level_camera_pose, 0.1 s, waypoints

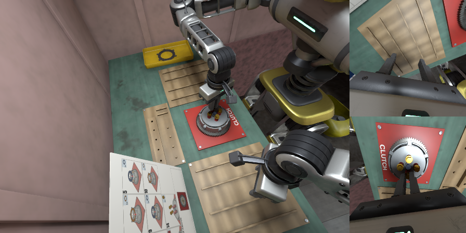R 101 506 369, 0 100 0, -84 0 -54, 11. L 178 472 89, 0 100 0, 45 0 89, 60. Base. Camera 599, -8 84 54, 100 9 0
R525626342500600500416500446011 L545618272500600500545500589060 B500500500

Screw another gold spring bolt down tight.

R525627342500600500416500445021
